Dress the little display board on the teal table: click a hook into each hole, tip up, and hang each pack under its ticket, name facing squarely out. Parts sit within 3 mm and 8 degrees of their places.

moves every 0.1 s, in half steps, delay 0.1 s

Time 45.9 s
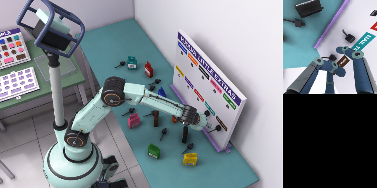C549 R578805452547583530569444545040t500528602i525514647m476514647e467723444

R389532530488466516500
R388538533488466516500
R392542532488468514500
R393548530486468512500
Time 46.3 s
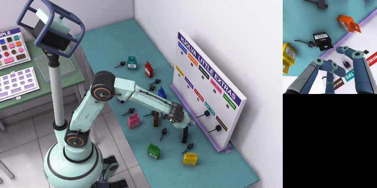C549 R551813460529590532560457568040t500528602i525514647m476514647e456716447

R399560529484466513500
R409570526484466513500
R432580520487472510500
R461580512491480507500
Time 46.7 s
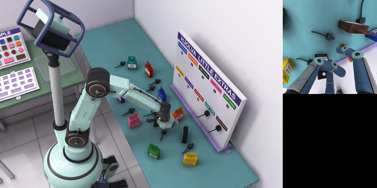C549 R531824465516595527546469583040t500528602i525514647m476514647e450714449

R482564505495488505500
R494542501496494503500
R498522500
hold
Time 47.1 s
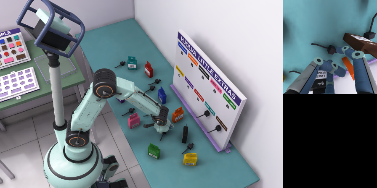C549 R526839467510597524538474589040t500528602i525514647m476514647e456717450

hold
hold
hold
R502510502
R504524501500498500500
